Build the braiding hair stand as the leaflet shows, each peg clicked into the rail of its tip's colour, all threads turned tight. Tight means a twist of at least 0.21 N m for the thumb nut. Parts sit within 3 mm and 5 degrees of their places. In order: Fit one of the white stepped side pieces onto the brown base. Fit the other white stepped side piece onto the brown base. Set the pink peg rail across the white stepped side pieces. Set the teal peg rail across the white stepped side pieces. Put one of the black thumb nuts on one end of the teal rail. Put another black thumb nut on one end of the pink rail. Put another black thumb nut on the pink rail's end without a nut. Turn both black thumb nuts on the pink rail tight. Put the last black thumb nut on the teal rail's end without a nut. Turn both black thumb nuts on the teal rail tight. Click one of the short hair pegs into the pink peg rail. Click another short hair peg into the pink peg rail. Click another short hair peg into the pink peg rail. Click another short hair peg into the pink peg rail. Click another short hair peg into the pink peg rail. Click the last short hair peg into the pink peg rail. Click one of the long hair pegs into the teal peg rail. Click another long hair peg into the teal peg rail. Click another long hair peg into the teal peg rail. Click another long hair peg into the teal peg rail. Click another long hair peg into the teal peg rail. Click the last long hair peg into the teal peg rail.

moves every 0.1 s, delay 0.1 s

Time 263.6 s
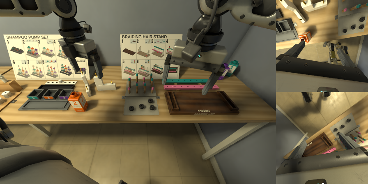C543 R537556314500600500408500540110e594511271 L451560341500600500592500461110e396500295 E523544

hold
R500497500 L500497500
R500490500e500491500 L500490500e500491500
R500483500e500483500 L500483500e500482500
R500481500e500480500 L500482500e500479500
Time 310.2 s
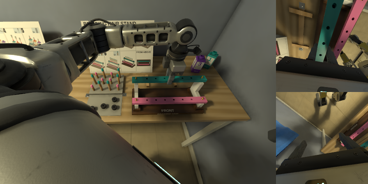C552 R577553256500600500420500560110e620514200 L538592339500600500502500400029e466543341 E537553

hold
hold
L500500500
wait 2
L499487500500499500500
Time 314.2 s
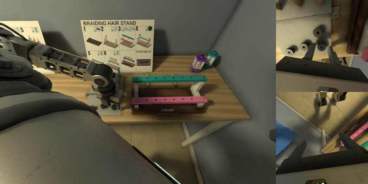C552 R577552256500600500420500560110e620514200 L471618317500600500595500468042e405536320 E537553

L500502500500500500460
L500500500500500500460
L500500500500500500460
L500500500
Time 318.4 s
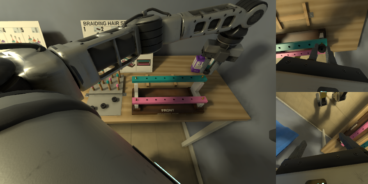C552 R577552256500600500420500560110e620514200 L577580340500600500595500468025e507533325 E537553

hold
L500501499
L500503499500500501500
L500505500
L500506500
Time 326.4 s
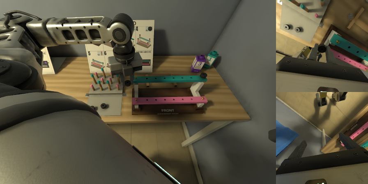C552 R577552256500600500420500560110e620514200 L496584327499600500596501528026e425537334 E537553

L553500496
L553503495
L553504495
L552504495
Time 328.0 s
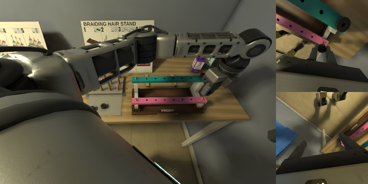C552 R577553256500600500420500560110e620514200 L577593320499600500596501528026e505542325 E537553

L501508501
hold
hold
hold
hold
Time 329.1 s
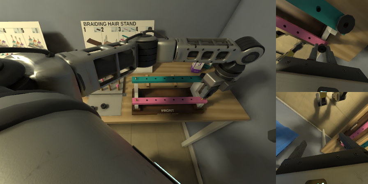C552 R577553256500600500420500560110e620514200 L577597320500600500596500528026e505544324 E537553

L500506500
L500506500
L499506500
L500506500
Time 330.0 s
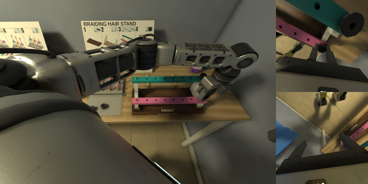C552 R577553256500600500420500560110e620514200 L577601320500600500596500528026e505546324 E537553

hold
hold
hold
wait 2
L499487500
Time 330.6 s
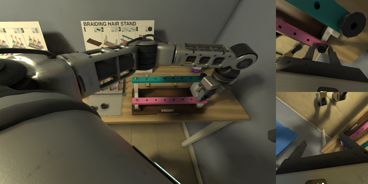C552 R577553256500600500420500560110e620514200 L577601320500600500596500528042e505546324 E537553

L495476500e497488507
L483478500500497500500e485490515
R500500501500500500460 L469488500500495500500
R500503508500498500460 L456496500500494500500
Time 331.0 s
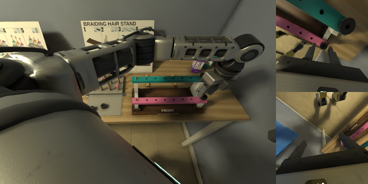C552 R577552256500600500420500560110e620514201 L572593320500600500595500530042e498543330 E537553

R500508516500495500460 L448501500500493501500
R500517528500491500465 L445503500499492501500
R500524537500488500500 L445504500499492500500
R500528543500487500500 L445504500500492500500e450503512
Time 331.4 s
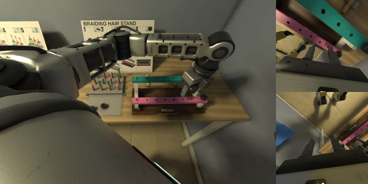C552 R577558265500600500415500552042e620517210 L550593320500600500591500540042e477547338 E537553

R500529544501486499500 L445504499500492501500
R500529544501486499500 L445504499499492501500
R500529545501486500500 L445504500499492501500
R500529545501486500500 L445503500500492500500
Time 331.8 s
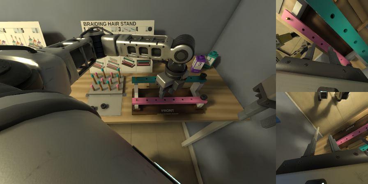C552 R577570283500600500406500534042e617523226 L526595320500600500586500551042e455548340 E537553

R500529545501486500500 L445503499500492500500
R500529545501486500500e483510535 L445503499499492501500
R501529545501486500500 L445503500499492501500
R501528544501486499500 L445503500500492501500
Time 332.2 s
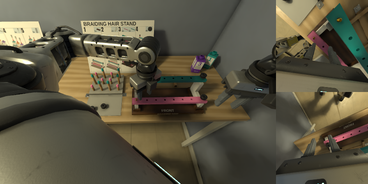C552 R577583303499600500401500514042e610528241 L503596319500600500579500561042e429544335 E537553

R500527541501487499500 L446503501500492500500
R500522532501490500500 L447503506500492500500
R500516521501493500500 L448504510500492500500
R501508510 L448507510500493501500
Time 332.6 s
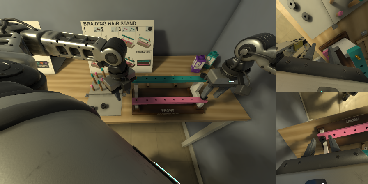C552 R577593318500600500400500497042e602533251 L479597321500600500571500570042e405532320 E537553

L448513506500493501500
R500500501 L457524498500494500500
L469533490500496500500
L482533490500498500500
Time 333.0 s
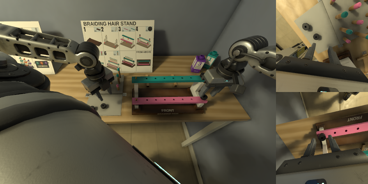C552 R577595320500600500400500495042e602533252 L460605322500600500565500576042e395520307 E537553

L493526493
L499515497
L500505499
L499500500500499501500
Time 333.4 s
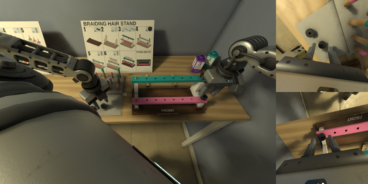C552 R577595319500600500400500495042e602533252 L456615319500600500564500577042e396522308 E537553

hold
L501500500500500500500
hold
L500500500
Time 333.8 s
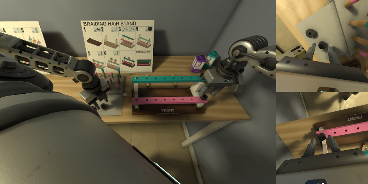C552 R577595319500600500400500495042e602533252 L456614319500600500563500577042e396522309 E537553

hold
R500501500 L500501500
R500506500 L501506501
R500511500499500500500 L501511501
R500513500 L501513501
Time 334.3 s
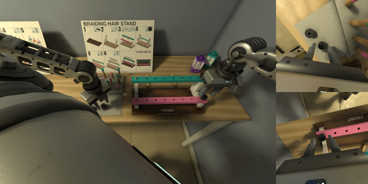C552 R577597319500600500400500495042e602534252 L457617319500600500563500577042e397523310 E537553

R500511500 L500511500
R500507499 L500506500
R500503500500500500460 L500502499500500500460
R500500500500500500460 L500501500500500500460
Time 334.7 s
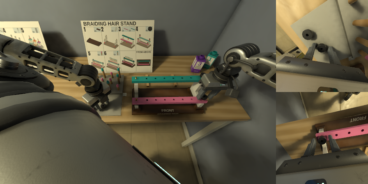C552 R577600319500600500400500495040e601536252 L457620319500600500563500577042e397525311 E537553

R500500500500500500460 L500500500500500500460
L500500500500500500490
L500500500500500500490
L500500500500500500490
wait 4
L502490500
L506481500
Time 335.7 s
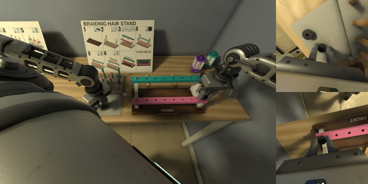C552 R577600319500600499400500495027e601536252 L457620319500600500563500577027e397524311 E537553

L520477499
L533478499
L543477499
L547475499
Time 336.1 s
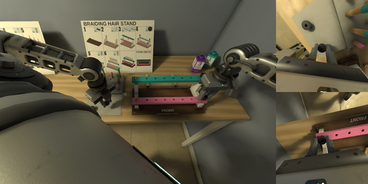C552 R577600319500600499400500495027e601536252 L467610319500600500563500577027e402530317 E537553

L548475499e536524534
L547475499
L546475499
L542478498
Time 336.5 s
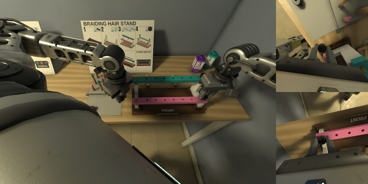C552 R577600319500600499400500495027e601536252 L487599319499600500563500577027e419539331 E537553

L531486499
L519494500
L508500500
L502503500
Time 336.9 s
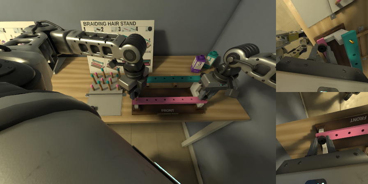C552 R577600319500600499400500495027e601536252 L499594318499600500563500577027e430542336 E537553

L500504500
hold
hold
hold
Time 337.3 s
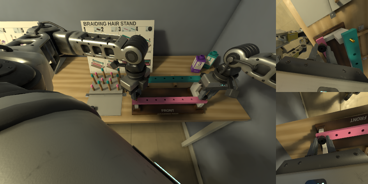C552 R577600319500600500400500495027e601536252 L499595318500600500563500577027e430542336 E537553

hold
L500501500
L500503499
L500505499
L500506499
L500506500
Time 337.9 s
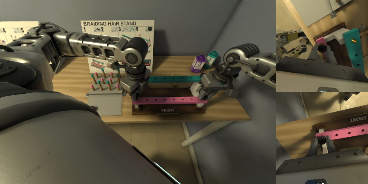C552 R577600319500600500400500495027e601536252 L499597318500600500563500577027e430543335 E537553

L500506500
L500506500
L500505500
L500505500
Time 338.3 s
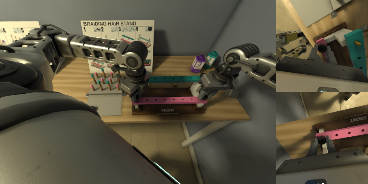C552 R577600319500600500400500495027e601536252 L499599318500600500563500577027e429544335 E537553

L500506500
L500505500
hold
hold
hold
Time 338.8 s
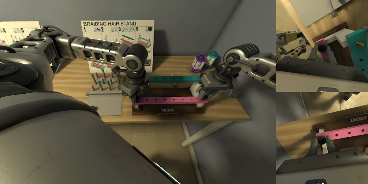C552 R577600319500600500400500495027e601536252 L499600318500600500563500577027e430545335 E537553

R500501500500504500500 L500502500500504500500
R500501500500522500500 L500501500500522500500
R500501500500542500500 L500501500500543500500
R500501500500552500500 L500501500500553500500
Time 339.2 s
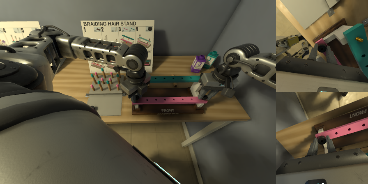C552 R577600319500600500404500527027e601536252 L499600318500600501584500554027e430544335 E537553

R500501500500555500500 L500501500500555500500
R500501500500555500500 L500501500499555500500e501494501
R500501500500555500500 L500501500499555500500
R500501500500555500500 L500501500500555500500
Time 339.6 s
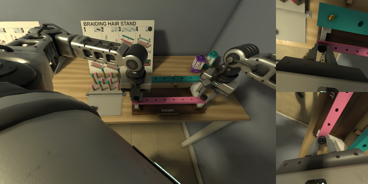C552 R577601319500600500453500588027e601537252 L499601318500600501597500476027e430543336 E537553

R500501500500554500500 L500501500500555500500
R500501500500554500500 L500501500499555501500
R500501500500555500500 L500501500500555501500e502495502
R500501500500555500500 L500501500500555500500
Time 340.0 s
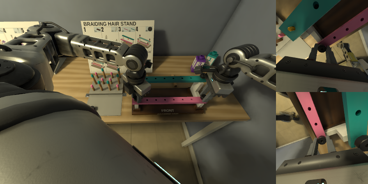C552 R577601319500600500532500595027e601538252 L500600318500600501549501413027e430541336 E537553

R500501500500554500500 L500501500499555500500
R500501500500554500500 L500501500500555501500
R500501500500555500500 L500501500500555501500
R500501500500555500500 L500501500500555500500
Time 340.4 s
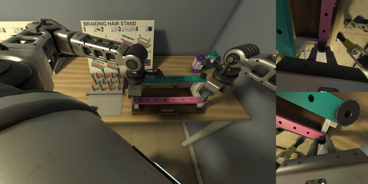C552 R577600319500600500590500543027e601539252 L500600318500600500471500404027e430540336 E537553

R500501500500555500500 L499501500500555500500e501496500
R500501500500554500500 L500501500500555500500
R500501500500554500500 L500501500500554501500
R500501500500555500500 L500501499501554501500
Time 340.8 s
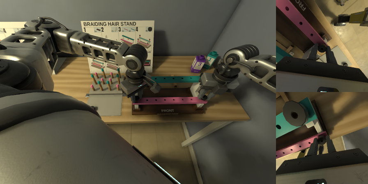C552 R577601319500600500589500455027e601540252 L500601318500600500407500464027e430539336 E537553

R500501500500555500500 L500501499501555500500e500494502
R500501500500555500500 L499501500500555500500
R500501500500554500500 L500501500500555501500
R500501500500554500500 L500501500500555501500
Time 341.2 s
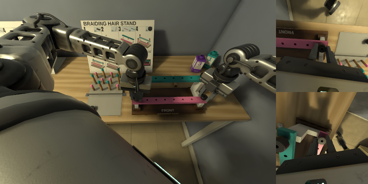C552 R577600319500600500538500408027e601542251 L500600318500600500406500534027e431537337 E537553

R500501500500555500500 L500501500500554500500
R500501500500555500500 L499501500500554500500
R500501500500554500500 L500501500500555500500
R500501500500554500500 L500501500500555500500e501495501
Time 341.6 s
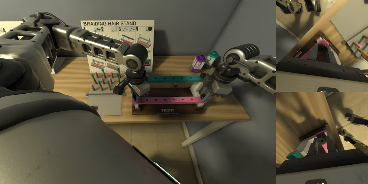C552 R577600319500600500459500409027e600543251 L500600318500600500460500591027e431536337 E537553

R500501500500552500511 L500501500500551500511
R500501500500535500500 L500502500501534500500
R500501500500511500500 L500502500501512500500
R499500501500481501500 L500500500500482500500
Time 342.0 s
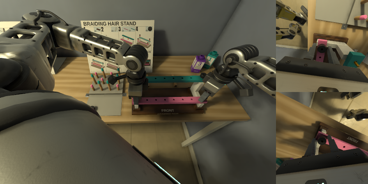C552 R577601319500600500421500439038e600545251 L499601318500600501508499600038e431535337 E537553

R499500500500458501500 L500500500500458500500
R500500500500447500500 L500500500500447500500
R501500500500445499500 L500500500500445500500
R500500501501445500500 L500500500500445500500e499500500
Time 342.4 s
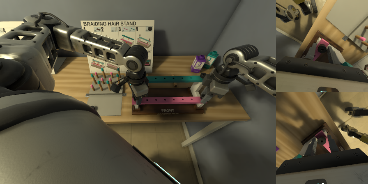C552 R577601319500600500479500402038e600543251 L499601318499600500442500581038e431537337 E537553

R500500500500445500500 L500500500501445500500
R501500500500445500500 L500500500501445500500
R500500500500445500500 L500500500500445499500
R500500500500446500500 L500500500500445499500
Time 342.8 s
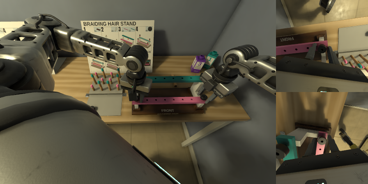C552 R577601319500600500565500424038e601542251 L499601318500600500400500503038e430538337 E537553

R500500500500446500500 L500500500500445500500
R500500500500445500500 L500500500500445500500
R500500500500445500500 L500500500500445500500e500500500
R500500500500445500500 L499500500500445500500
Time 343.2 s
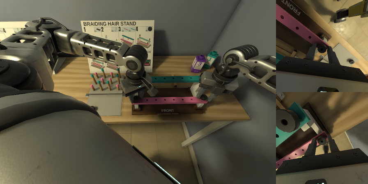C552 R577601319500600500599500485038e601540252 L499601318500600500423500437038e430539336 E537553

R500500500500445500500 L500500500500445500500
R500500500500445500500 L500501500500445500500
R500500500500445500500 L500500500500446500500
R500500500500445500500 L500500500500446500500
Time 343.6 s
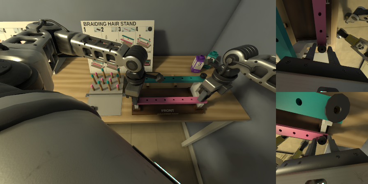C552 R577601319500600500572500569038e601539252 L499601318500600500503500400038e430541336 E537553

R500500500500445500500 L500500500500445500500e500501500
R500500500500445500500 L500500500500445500500
R500500500500445500500 L500500500500445500500
R500500500500445500500 L500500500500445500500
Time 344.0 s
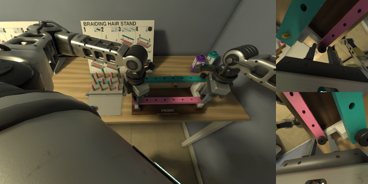C552 R577601319500600500509500600038e601538252 L499601318499600500568500426038e430542336 E537553

R500500500500446500500 L500500500500445500500
R500500500500446500500 L500500500500445500500
R500500500500445500500 L500500500501445500500e500501500
R500500500500445500500 L500500500501445500500
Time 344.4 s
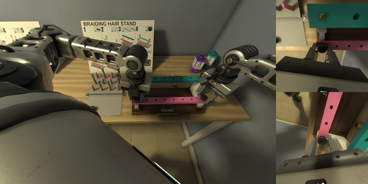C552 R577601319500600500427500568038e601537252 L499601318499600500600501509038e430544335 E537553

R500500500500445500500 L501500500500445499500
R500500500500445500500 L500500500500445499500
R500500500500449500500 L500500500500449500500
R500500500500468499500 L500500500500468500500
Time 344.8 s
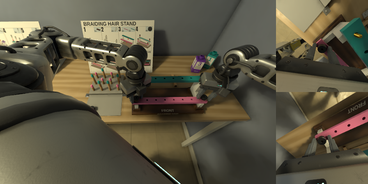C552 R577601319499600500400499506038e601536252 L499601318500600500571500571038e429546335 E537553

R500500500500488499500
hold
L500500499500500500500
hold
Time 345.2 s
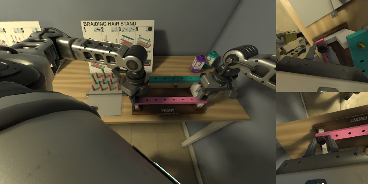C552 R577601319500600500400500495038e601536252 L499601318500600500563500578038e429546335 E537553

hold
R500500500500502500462 L500500500500502500462
R500500500500507500500 L500500500500508500500
R500500500500525500500 L500500500500525500500e501496501
